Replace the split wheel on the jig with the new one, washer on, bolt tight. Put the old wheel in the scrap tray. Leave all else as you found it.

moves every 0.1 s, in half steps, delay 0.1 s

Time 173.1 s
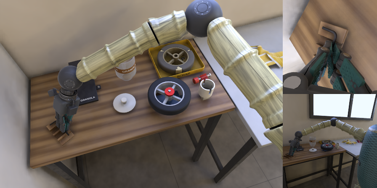C555 R410694350465586464561550562004e541606396

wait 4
R500500497500500500510
R500500497501500499509
R500498500
R500498500
R500494500
R500484500
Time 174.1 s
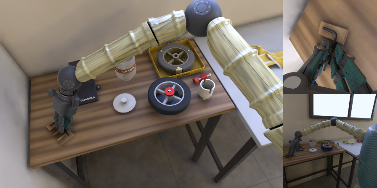C555 R410694350465587465561550562016e541606396

R501468499500500500507
R501454499
R503438503500500500531
R509420508
R515414514500500500538
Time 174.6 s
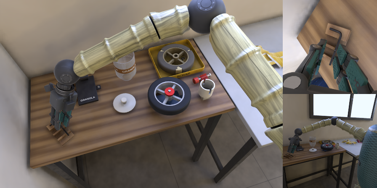C555 R410684351465587465561550562035e543602396

R515422514
R512444511500500500518
R507466507
R504480504
R501490501
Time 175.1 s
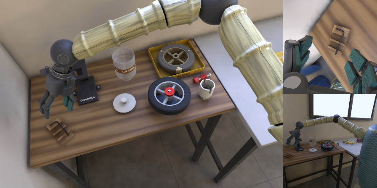C555 R414666354465587465561550562080e550595397

hold
hold
R497492497501500499500
R494486495505498494497
R484500491518496484497
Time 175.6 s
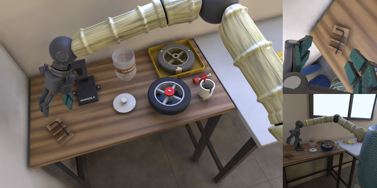C555 R413664354466587465561549562080e550594396

R474524487529496475500
R464552483537494466500
R463568481541494462500e376486408
R468570484534494469500e394506423
R478562491525496479500e426514444
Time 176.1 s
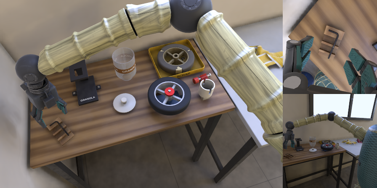C555 R406675350493599491566512574077e527588380

R491544497515498490500
R497528497
R500512497501500499500
hold
hold
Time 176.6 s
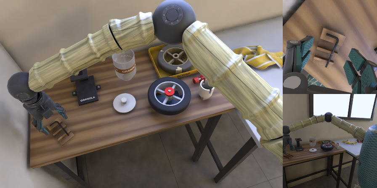C555 R404684350500600500565500576077e516591372

R497510497500504500500
R496524499500506500500
R496536499500508500500
R497538497500508500500
R497534497
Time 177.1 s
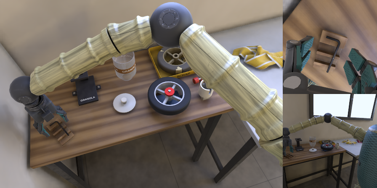C555 R403690350501600500569500573077e514593371

R499528499501502501500
R500522500
R501518499
R500510497
hold
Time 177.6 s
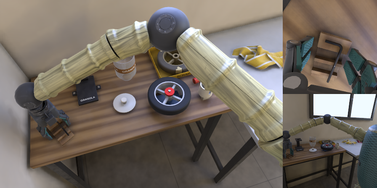C555 R403697350500600500570500572077e513596371

R500498500
R500498500500500500460
R500500500500500500460
R500500500500500500460
R500498500500500500460
R501500499500500500490
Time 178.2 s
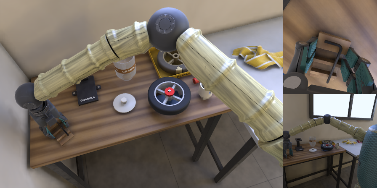C555 R403697350500600500570500572059e513597371

R500500497500500500490
R499500499500500500490
hold
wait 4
R501490499
R500480503500498500500
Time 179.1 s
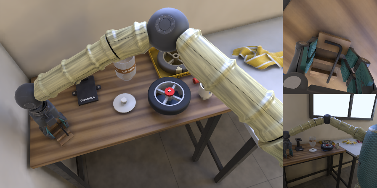C555 R403697349500600500570500572059e512597371

R495468520500480500500
R488464539500458500500
R482472560500440500500
R478484573500428500500
R478492578501422501500
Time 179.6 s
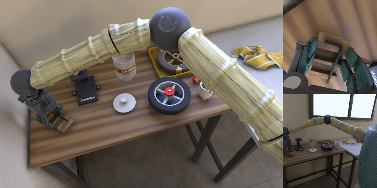C555 R400689360500600500540500591059e514598373

R477496577501420501500
R477498577501418501500
R478500576501418501500
R477500574501422501500
R478498573503424503500
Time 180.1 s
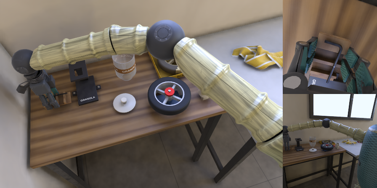C555 R393688381501600499466501594059e512609375

R478504573503424503500
R478506573501424501500
R481516564501432501500
R483524553503442503500
R491524533504462501500
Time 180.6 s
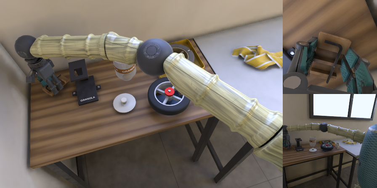C555 R388691400500600499414501552059e504621369

R495522514503484500500
R496518502
R499514499500498500500
R501508499
hold
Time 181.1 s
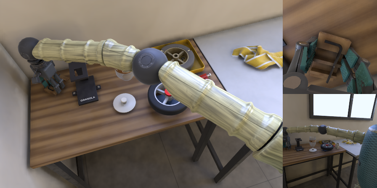C555 R387696404501600500408501540059e500627366

hold
R500502497500500500515
hold
hold
hold
R500498500
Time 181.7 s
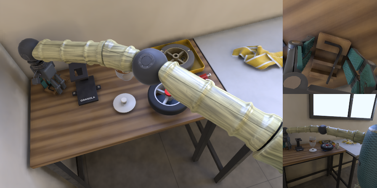C555 R387697403501600500408501540074e500627366

hold
hold
R500486500
R501472499
R501458496
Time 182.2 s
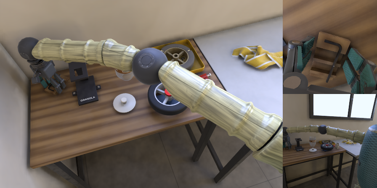C555 R387695404501600500408501540074e500627366

R503452494500500500503
R505444489
R509442478500500500509
R516430466
R523424455500500500505
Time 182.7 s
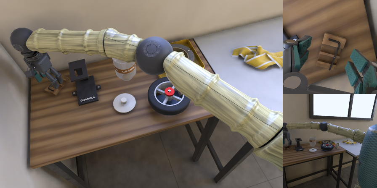C555 R388681400500600500408500540084e503618368

R521430454
R519444463
R511464474
R507478484
R503490491
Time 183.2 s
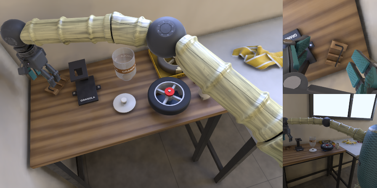C555 R393666391500600501408500540089e512606374

hold
R501500499
hold
hold
hold
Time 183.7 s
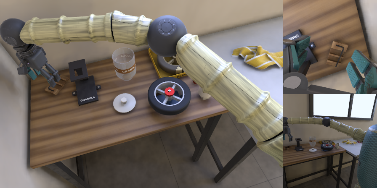C555 R394665390500600500408500540089e512605374

hold
hold
hold
hold
hold
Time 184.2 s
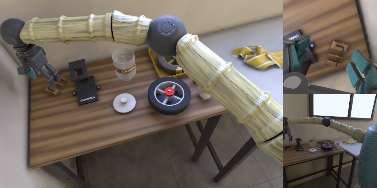C555 R393665390500600500408500540089e512605374

hold
hold
hold
hold
hold
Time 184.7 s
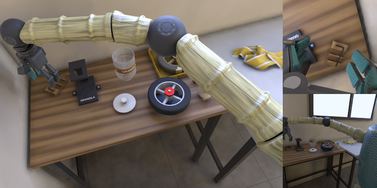C555 R393665390500600500408500540089e512605374

done
